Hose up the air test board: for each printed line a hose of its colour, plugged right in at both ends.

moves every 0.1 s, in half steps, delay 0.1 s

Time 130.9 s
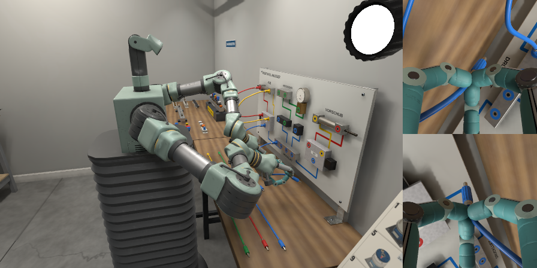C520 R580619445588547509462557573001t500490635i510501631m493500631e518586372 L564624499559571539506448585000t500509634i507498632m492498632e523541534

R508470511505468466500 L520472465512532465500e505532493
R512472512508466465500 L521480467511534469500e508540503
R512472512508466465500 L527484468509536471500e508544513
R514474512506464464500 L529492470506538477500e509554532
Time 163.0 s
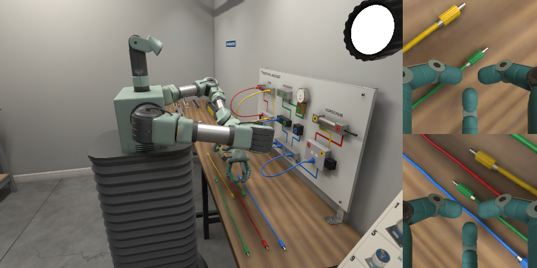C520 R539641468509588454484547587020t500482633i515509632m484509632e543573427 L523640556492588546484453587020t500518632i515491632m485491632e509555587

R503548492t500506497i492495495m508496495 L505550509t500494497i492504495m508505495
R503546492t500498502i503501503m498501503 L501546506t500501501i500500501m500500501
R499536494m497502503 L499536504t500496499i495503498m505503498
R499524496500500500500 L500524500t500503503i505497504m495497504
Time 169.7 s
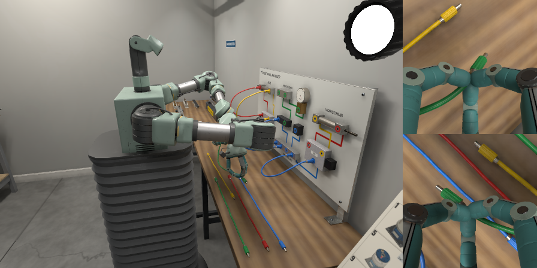C520 R538633471519591463474541587000t500494634i508501636m493502636e544569426 L523627552496589545486455588001t500509633i509497632m494497632e508544586

R516434539525460482500e498504477 L507366444500522486500
R523434544525460482500e495518479 L507368440502526484500
R529432545523460481500e495518479 L508374436505530483500e483408451
R531432547523460481500e496514477 L506378434507534481500e482414449
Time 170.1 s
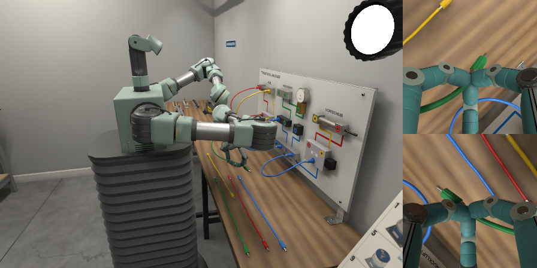C520 R541623477535592482458532585000t500494634i508501636m493502636e543567422 L524605543508589544493456590001t500509633i509497632m494497632e506525580

R533432548523458481500e496520477 L506386434509538481500
R533432550525458482500 L506390436509540481500
R533432550525458482500 L508394438507540481500
R533432550525460482500 L511398445505538481500
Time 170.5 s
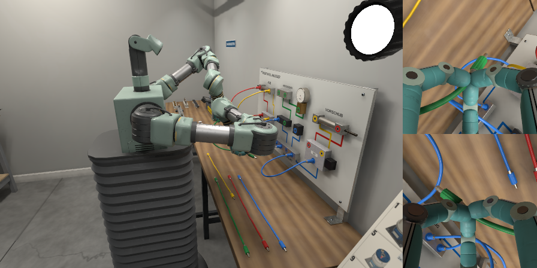C520 R546612486545589504442526577000t500494634i508501636m493502636e543570419 L526586533527586544506452588001t500509633i509497632m494497632e503511571

R535434550525460482500 L516402452503538480500
R535436548525460482500e481586503 L528412464501538478500
R537440546523460481500e478590511 L542424476502540476500
R536446542521462483500e477588517 L556440489502542474500
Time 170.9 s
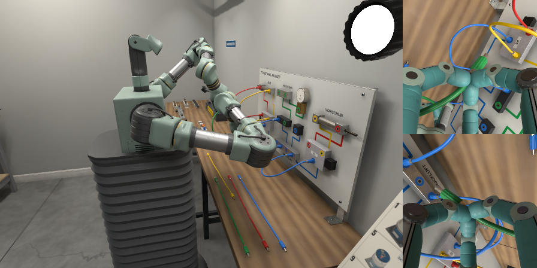C520 R552601495549583527427522565000t500494634i508501636m493502636e541579418 L530570524545580539519449584001t500509633i509497632m494497632e498503568

R537452536521466483500 L569456499502542472500
R538460530519470485500 L578468508505542470500e530590566
R538466526518472487500 L583476511507542471500e536610568
R541474521516472486500 L585480513509542471500e534624568
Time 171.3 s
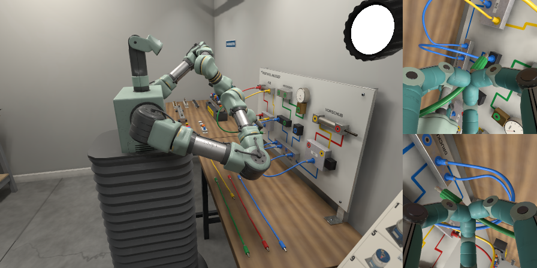C520 R558593502548574547417521552000t500494634i508501636m493502636e537592420 L541562523564572527531444577000t500509633i509497632m494497632e499509576

R546480517516474486500 L587480514509542471500
R550484516516474486500 L589482514511542471500
R557486513516476488500 L595480515511542471500
R559490511514476488500 L595482517510538473500
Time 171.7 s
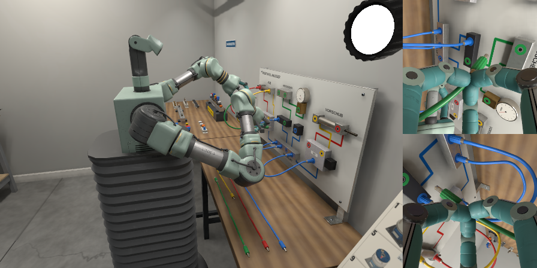C520 R566590506545566560412522541000t500494634i508501636m493502636e534601422 L556559525579560513539435565000t500509633i509497632m494497632e504529586

R559494509512480490500e483532520 L593486517510532477500
R552496506509484491500 L579490514507524483500
R538496504507488493500 L559492509506516489500
R524496502505492495500 L538494504503510492500
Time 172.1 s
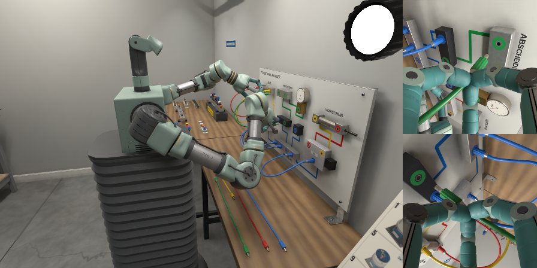C520 R576589508540559570408524532000t500494634i508501636m493502636e531606425 L572556527587550500542427554000t500509633i509497632m494497632e505549591

hold
hold
hold
hold
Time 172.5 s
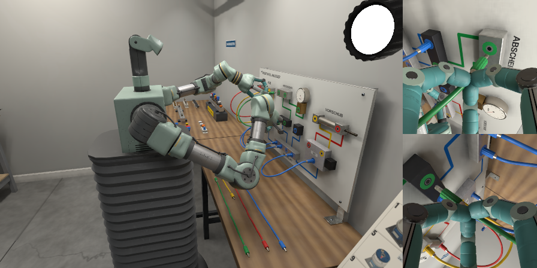C520 R579589509539557572408526529000t500494634i508501636m493502636e531606426 L577556528588547497542425551000t500509633i509497632m494497632e505553592

L498498500
hold
hold
hold
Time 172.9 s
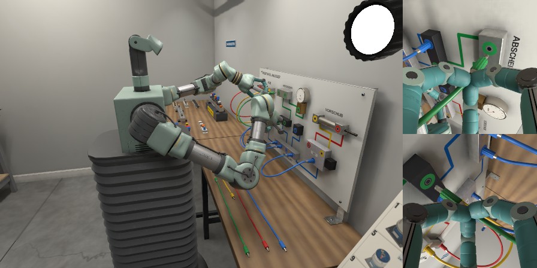C520 R579589509539557572408526529000t500494634i508501636m493502636e531606426 L577556528588547497542425551000t500509633i509497632m494497632e505553592

hold
hold
hold
R507496495 L503496505
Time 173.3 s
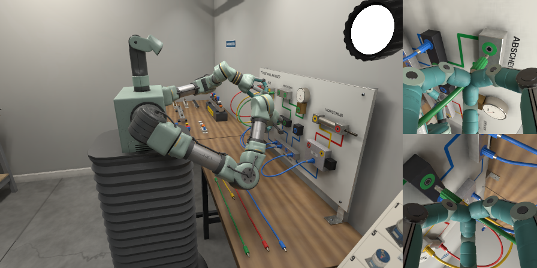C520 R579589509539557572408526529000t500494634i508501636m493502636e531606426 L577556528588547497542425551000t500509633i509497632m494497632e505553592

R514494490 L510498512
R517494495 L515498510
R514496502 L514500504
R509496507 L511500496
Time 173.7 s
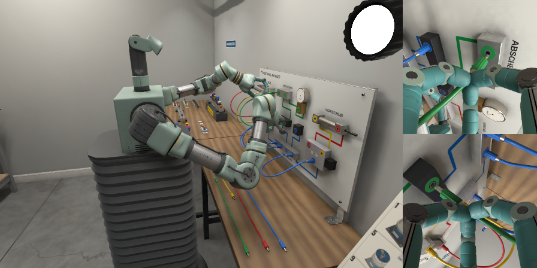C520 R581588508539557572408526529000t500494634i508501636m493502636e531606426 L579556530588547497542425551000t500509633i509497632m494497632e505554593

R507496509 L507500493
R507496505 L509498493500498500500
R510496502502500502500 L511494496500494502500
R512496498 L512494498499492504500
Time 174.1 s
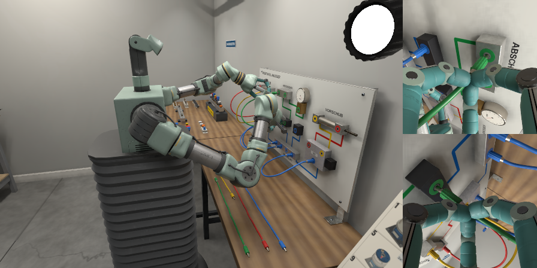C520 R583588510539557572408526529000t500494634i508501636m493502636e532605427 L581557529588547497542425551000t500509633i509497632m494497632e506554592

R516494499 L514492498499494504500m525514473
R514496498 L514496500499496504500
hold
hold
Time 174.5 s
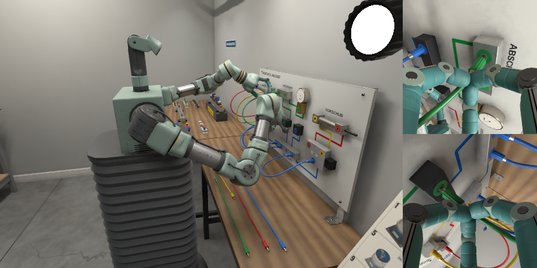C520 R584588510538557573408524529000t500495634i508502636m493502636e532604428 L582556529587549500542426553000t500509633i509497632m494497632e507553589

hold
L504500501
hold
R511500498 L510500504
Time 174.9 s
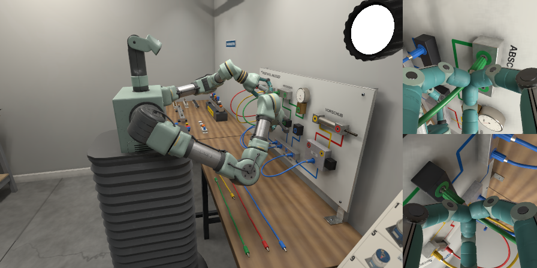C520 R585588510538557573407524529000t500495634i508502636m493502636e532604428 L583556529587549500542426553000t500509633i509497632m494497632e507553589

R521502497 L519504507
R531504497e504494515 L529506511
R541504496i468484463e505492517 L539508512
R549506498e507490519 L548508514
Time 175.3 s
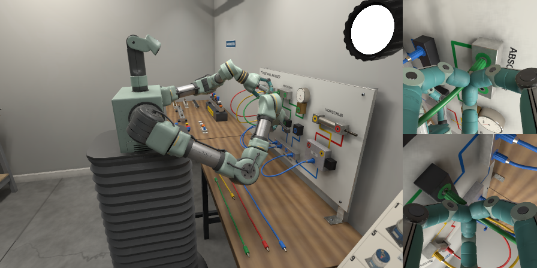C520 R586588510538557573407524529000t500495634i508502636m493503636e532604428 L584556530587549500542426553000t500508633i509496632m494496632e507553589

R553506498e507486517 L555508513
R549506500e508486515 L551506512
R545506499 L547508511i472516473
Rm532482463 Lt500481482
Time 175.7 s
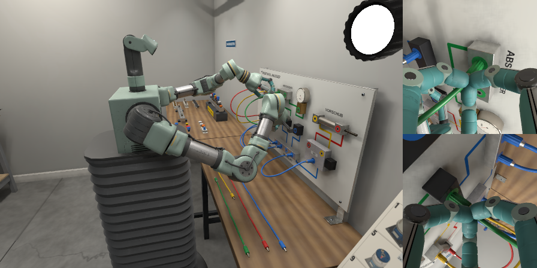C520 R588587510537557574407524528000t500497634i508504636m493504636e533603430 L586556530587549499542426553001t500507632i509495631m494495631e508555588

Lm525516474
hold
R540508500498504500500t500518480
Rm532480464
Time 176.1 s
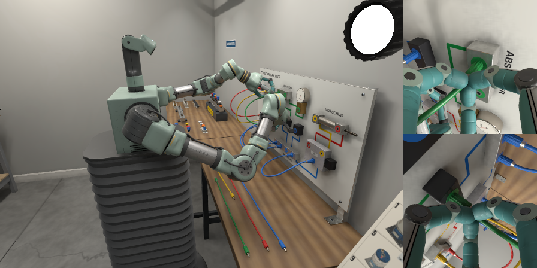C520 R589588510537557574407524528000t500498633i508505636m493506635e533602431 L586556530587549499542426553001t500506632i509494631m494494631e508555588

Lt500482483
R536508500 L541510511
R520506499 L523508508
R503504496 L506506503e497498504
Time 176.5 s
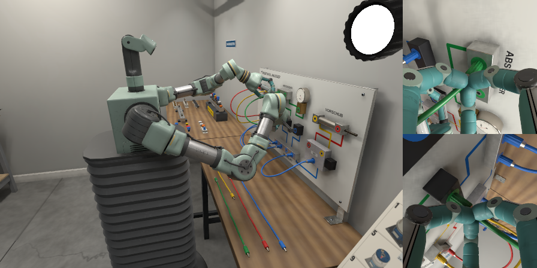C520 R589587510537557573407524527000t500499634i508506636m493506636e533602431 L586556530587549499542426553001t500506632i509494631m494494631e508556588

R490502496 L492502501
R484500498 L484500499
R484498498 L482498497t500481482
R484498498t500519479m532481463 L484496498
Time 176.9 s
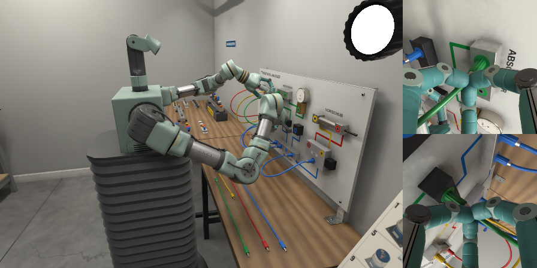C520 R587588509538557573407524529000t500497634i508504636m493505636e533603429 L584556530587549500542426553000t500507633i509495632m494496632e508554589

L486496498i472516472
Lt500480480m525515472
Lt500479479i472515470m526515471
hold
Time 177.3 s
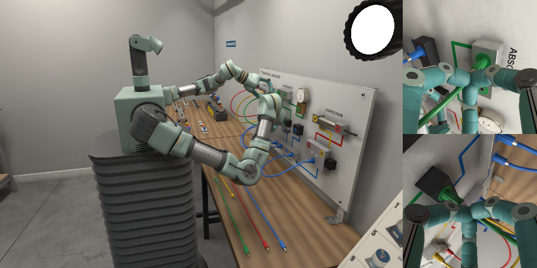C520 R586588509538557573408524529000t500496634i508503636m493503636e533604428 L583556530587549500542426553000t500508634i508496633m494497632e507553589

Li471515470
Rt500521478
Rt500518481i470485467m529484467 Lt500481481i474514473m524513474
R496496499t500506490i483492482m516492482 L494496499t500491489i485507486m512506487
Rt500492498i501503494m499502494 L496496499t500505496i501498497m497497497
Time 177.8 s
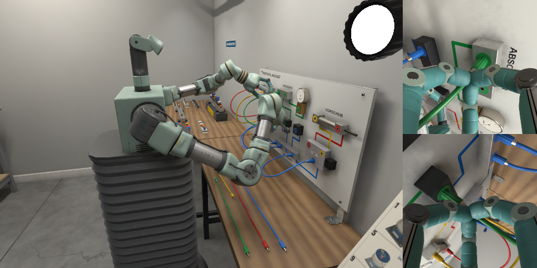C520 R586588509538557572408525529000t500495634i508502636m493502636e532604427 L583556530587549500542426553000t500508635i508497633m494497633e507553589

R498496500t500487500i508507497m492507497 Lt500509498i507494499m491494500
R497492495t500487500i509509498m491509498 L494492501t500510500i509493500m490492501
R494488489t500492500 L489486502t500507501i507493500m492493501
R489484478t500498499i503503500m497502500 L483478507t500502500i504497500m497498500
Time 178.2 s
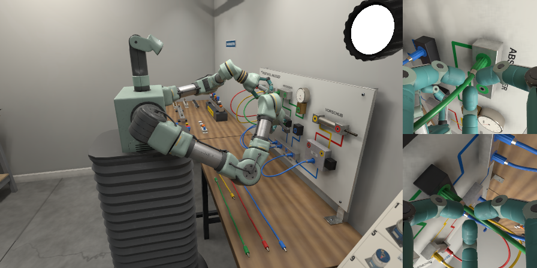C520 R585588509538557573408525529018t500482633i514508632m486508632e532604427 L583556530587549500542426553018t500517632i515492632m486492632e507553590

R481478467i500500501m499500501e501496478 L474468512i500500501
R467472454495506503500t500501500 L450468506499492504500m501501500
R451466442487518508500 L417474497498480510500i499501500
R441464436478528511500 L393484485496470515500
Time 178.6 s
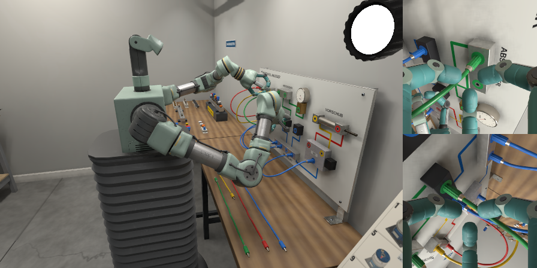C520 R582585504539558571408524530021t500482632i516509633m484509633e533603424 L578552532586550501542427554021t500518632i516491633m484491632e505550591

R442468432472532512500 L384490480495464519500
R449476435470534511500 L385498482495462521500
R461484439470536511500 L389504484497462522500
R472492445470538511500 L396516494497460522500
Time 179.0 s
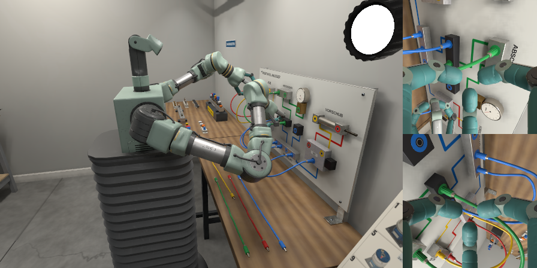C520 R574581493546570554413525543020t500482632i516509633m484509633e537590413 L560551528579559515537433564020t500518632i516491632m484491632e503530588

R483500451470538511500 L403528501495460521500
R490512458474538512500 L411548510495458521500
R497524465477540515500e510438502 L420566518494458523500
R498540471481542515500 L429584525494458523500e500478472
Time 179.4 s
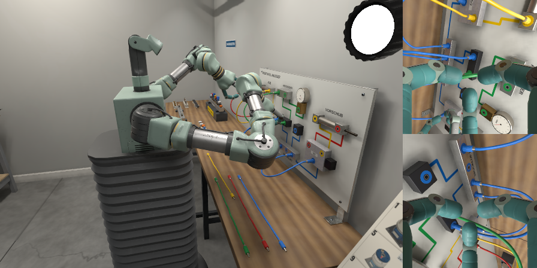C520 R572582484551580532422528556020t500482632i516509633m484509633e540573407 L544557529567568530529438573020t500518632i516491632m484491632e497511581

R497556479485540516500 L434594530494458523500e511498480
R486572486489540519500 L438602535494458523500
R471586489493538519500 L439606537494456523500
R451596490495536519500 L441604537494458523500
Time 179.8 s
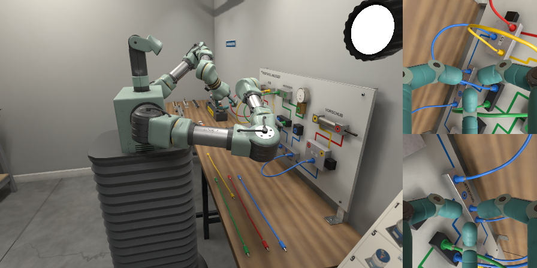C520 R571592480548587513434526570020t500482632i516509633m484509633e541568408 L533573533550576541519444581020t500518632i516491632m484491632e497508576

R433602489495534519500 L442602535494460523500
R419600487493530519500e501518508 L446596532495462521500e532550505
R409596486491528519500e500516510 L449592530495464519500
R402592482487526518500e503510519 L451588531495464519500
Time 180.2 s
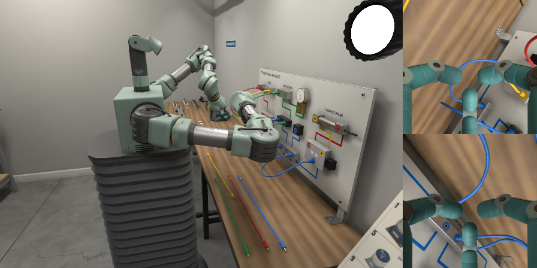C520 R561608478540592502446522581020t500482632i516509633m484509633e541569408 L524590539529583548506449586020t500518632i516491632m484491632e501512575

R396588480483526518500e506502527 L451588531495464519500
R394582477479528517500e510492540 L450590533495464519500
R395576475473530516500e512490554 L448594534495464519500
R403568473469530517500 L448598534495466517500
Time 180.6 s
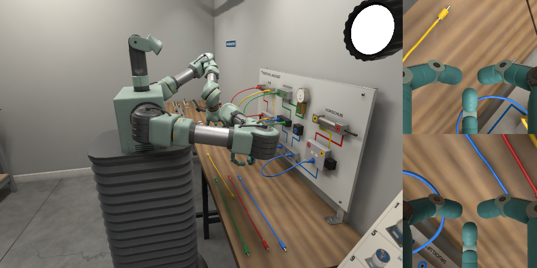C520 R544623474531594487456526586020t500482632i516509633m484509633e542569412 L516605544510587549494451587020t500518632i516491632m484491632e506521577

R415558474467530515500 L450598535495468517500
R429550475467530515500 L455602531496474514500
R443544477468528511500 L463604529496480512500e504602537
R456538481474522508500 L474602524497486506500e503600531
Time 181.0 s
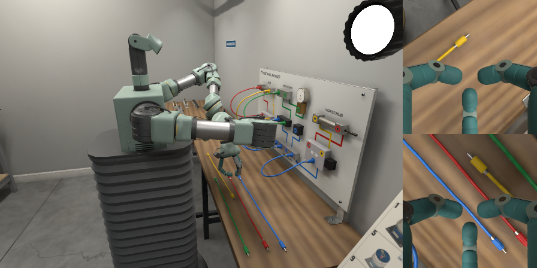C520 R531633469519592466468538587020t500482632i516509633m484509633e543566423 L508621550494588547483453586020t500518632i516491632m484491632e508534582

R470534485483512505500 L487594518497492504500e500598524
R481526491491506503500 L496576512500496502500
R489520492 L501558506
R494510497498500500500 L502536502
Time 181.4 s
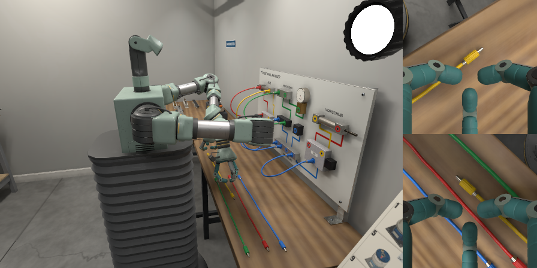C520 R526639466514589456473546585020t500482632i516509633m484509633e544567430 L505637553489588546480453586020t500518632i516491632m484491632e509550587

R496504497 L502518500
hold
hold
hold
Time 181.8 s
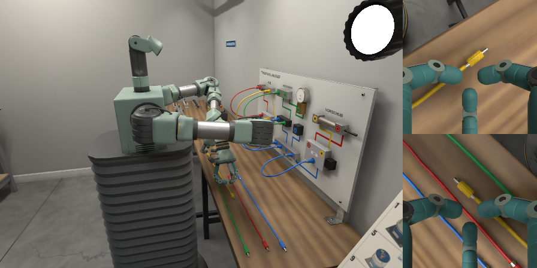C520 R526640466514588455473547584020t500482632i516509633m484509633e544569431 L506640553489588546480453586020t500518632i516491632m484491632e509554587

hold
R501512496t500501500i498499499m502499499 L498512500t500499500i498501499m502501499
R503528492t500505497i493496495m507496495 L500528502t500494497i492505495m508505495
R504544490500498500500t500502499i497498498m503498498 L501544506500502500500t500498499i497501498m503502498
R504552490t500505497i493496496m507496496e489562482 L501550506t500494497i492505495m508505495
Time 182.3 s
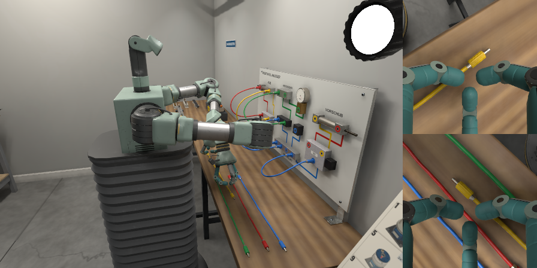C520 R526643465514588455473547584013t500485631i512507630m488507630e543570430 L506643553489588546480453586012t500515631i512493630m488493630e509556587

R503546492t500500501i500500501m500500501 L501544506498502498500t500500501i500500501m500500501
R501536494t500498502i503502503m497502503 L499534504t500502502i503498503m497498503
R499524496 L498524502
R496514497 L498514500
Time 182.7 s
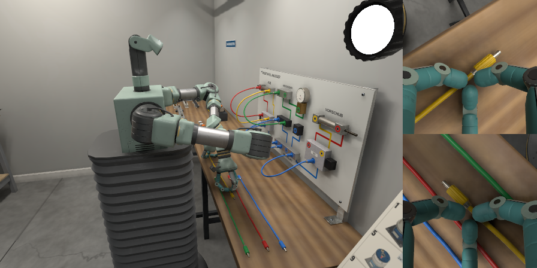C520 R527650464514588455472547584012t500485632i512507631m488507631e542578428 L507650554490589545481453586011t500515632i511493631m489493631e508563588

R498508498 L498506498
R498508498500500500500i502502501m498503502 Li501499501m499499501
hold
Ri502503501m497505503 Lt500500501i502498502m498498502
Ri502504502
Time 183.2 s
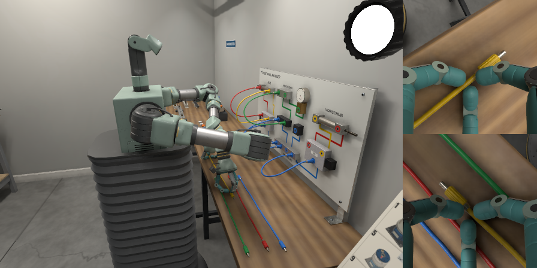C520 R527651465515589456472546584013t500484632i513506632m488505631e542580427 L506651554490589545481454587014t500516632i513493631m487494631e508564588

Rm497506504 Lm498497502
Ri502505502m496507504 Lt500501501i502497503
Rt500500501i495500502m503501503 Lm497497503
Ri491496501m509496501 Lm497496503
Ri491496501m509496501 Li503496503
Ri491495501m510496501
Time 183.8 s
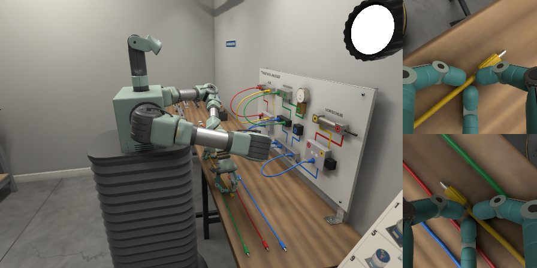C520 R527651465515589457472546584010t500484633i510505633m489504633e542580427 L506651554490589545481454587014t500516633i513494632m487493632e508564588

Ri490496500m510497500 Li503496503m497496503
Ri490496500m511497500 Li503496503m496496503
Ri489498500m512497498 Lt500502501i503495504
Ri488500500m514497496 Lm496496503
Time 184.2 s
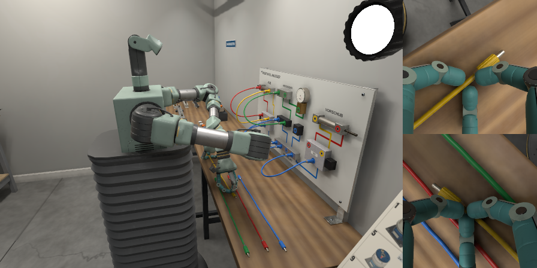C520 R527651466516589457472546584005t500484633i506501638m491500638e542580428 L506651554491589545481454587014t500515632i513493632m487493632e508564588

Ri485502498m515497494 Li504495504
Ri484503496m517497493
Rm517498492 Lm497496503
Rm521501489 Lt500503503
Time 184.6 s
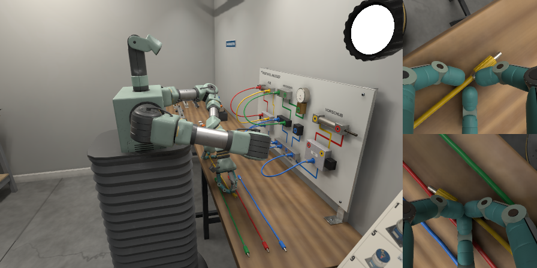C520 R526650466515589456472546584005t500484633i504498641m490498641e542580428 L506651554491589545481454587015t500515631i513492633m486492632e508564588

Rm523502487
Li505495503
hold
hold
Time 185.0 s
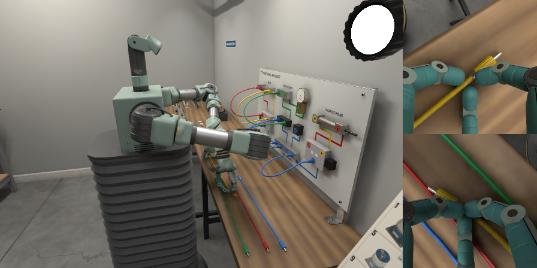C520 R526650466515589456472546584004t500484633i504499641m490498641e542579428 L506651554491589545481454587015t500515632i513492633m486492633e508564588

Rt500503499i488503494m519502489 Lt500503503i503496503m498497503
Rt500507500i496501492m510502492 Lt500497502i497501501m504502501
Rt500507500 L498506500t500496501i496502500m504502500
Rt500506500i495501493 Li495502500m505503500
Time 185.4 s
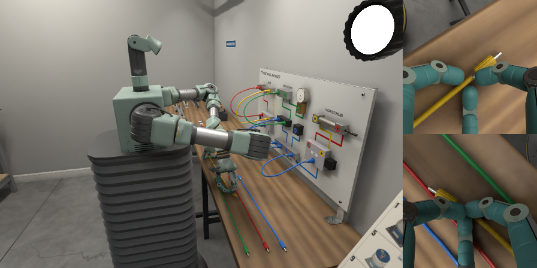C520 R527651465515589456472547584002t500488633i506499638m491499639e542580428 L507651554491589545481454587013t500514632i513493633m487493633e508564588

Rt500506499 Lt500497501i495502500m505503500
Rt500506499m508501495 Lt500497501i496502500m505502500
Rt500506499 Lt500502501i495502500m505502500
Rt500502498 Lt500499500i498500499m502501499
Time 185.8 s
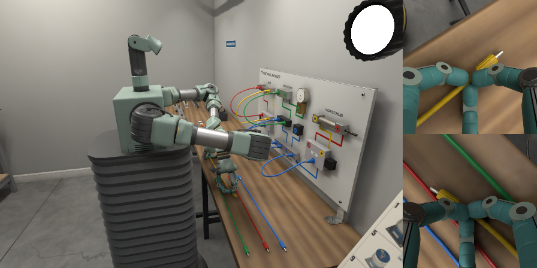C520 R527651465516589456472546584000t500492634i507501637m491500637e542580428 L507651554491589545481454587005t500510633i510495633m491495634e508564588

Rt500510492i482492485m520493485 Lt500491494i487507490m513507489
Rt500517485i473487472m528488472 Lt500483488i478511479m522512479
Rt500522480i468485462m533486462 Lt500479483i474514472m526514471
hold
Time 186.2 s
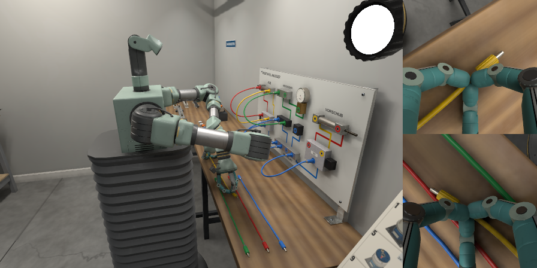C520 R527651465516589456473546584000t500492634i507501636m492500636e542580428 L507651554490589545481454587002t500510632i508496632m492496632e508564588

Rm532486463
Li475514474m526514473
hold
hold
hold
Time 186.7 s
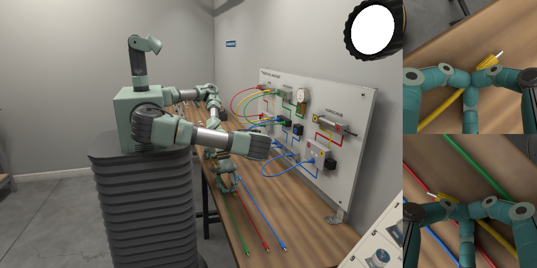C520 R527651465516589456473546584000t500492634i507501636m492500636e542580428 L507651554490588546481453586002t500509632i508496632m492496632e509564587

R497504495 L498500502
R496500497 L498498500
R494490499 L499486496
R493474503 L499470494e500484500
R495456505 L500452490t500480482
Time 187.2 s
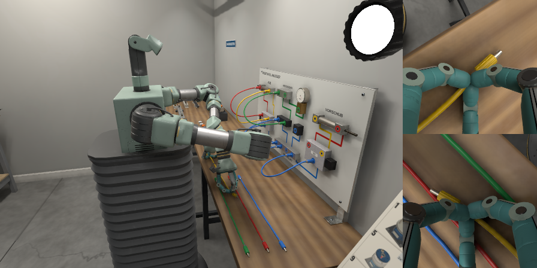C520 R527650465515588456473547584000t500492634i507501636m492500636e542579428 L507651554490588546481453586002t500509633i508496632m492496632e509564587

R497440508 L498440489500500500500
R495440507 L497442491m526514473
R495452505 L497452491
R495468503 L499470494t500479481i474513473
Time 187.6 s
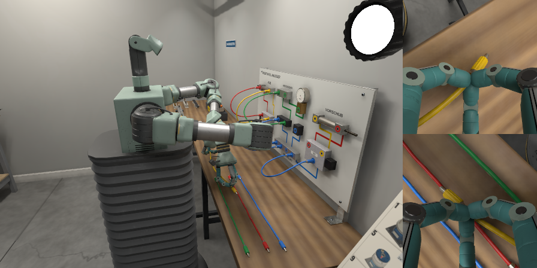C520 R526642466515588456472547584000t500493634i507501636m492500636e543571430 L507642553490588546481453586001t500509633i508497632m493497632e509557587

hold
L498492498
Li474514473m526514472
hold
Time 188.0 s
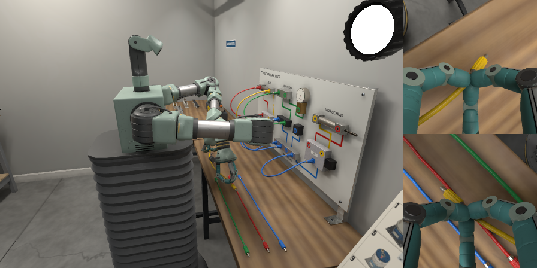C520 R526639467515588456472547584000t500493634i507501636m492500636e544568431 L507640552490588546481453586000t500509633i508497632m493497632e509554586

hold
hold
R507494497 L498480488499506496500
R515486494e499506484 L502458474497514491500
R531472485502498502500e500492462 L514430452492522487500
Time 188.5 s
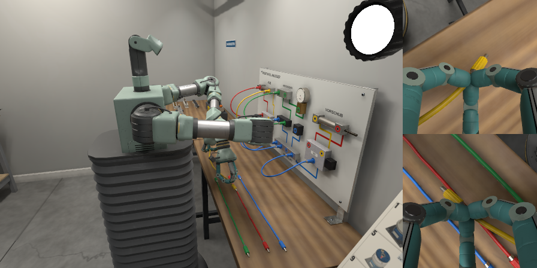C520 R527639467515588456472547584000t500493634i507501636m492500636e544567431 L507638552492589545482454587000t500509634i508497632m493497632e509553586

R541458472505494505500e498486437 L529414432486528484500
R549442459512484500500 L545410418480530483500
R550432451519474495500 L555412409478530482500e502454474
R549426449522468489500 L556418402480528483500e509462471
